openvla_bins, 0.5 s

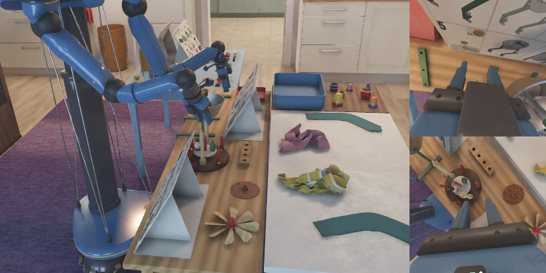R 0 -67 1667, 31 62 72, 78 28 -57, 35. L 120 -263 2282, 23 88 42, -17 46 -87, 48. Base. Camera 999, -4 -88 -47

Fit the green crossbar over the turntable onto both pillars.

128 128 128 128 128 128 96 108 114 221 130 126 131 130 128 128 128
